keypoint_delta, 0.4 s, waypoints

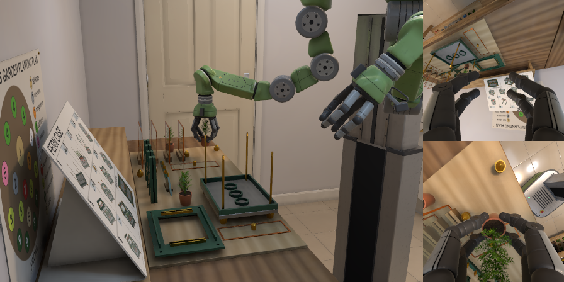R -29 456 1654, -1 100 1, 96 1 -29, 16, tips 19 -15 146, 18 17 146, -18 18 146, -18 -16 146. L 264 216 890, -63 77 12, -19 0 -98, 52, tips 18 34 147, 18 -33 146, -18 -33 146, -18 34 146. Base. Camera 550, 0 27 96, 100 1 0

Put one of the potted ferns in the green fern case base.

R534481343516500494488499503t499510496i500485494m500484494r500514495 L501500499498501496500501505t500499499i500500500m500500500r500500500 B500500500
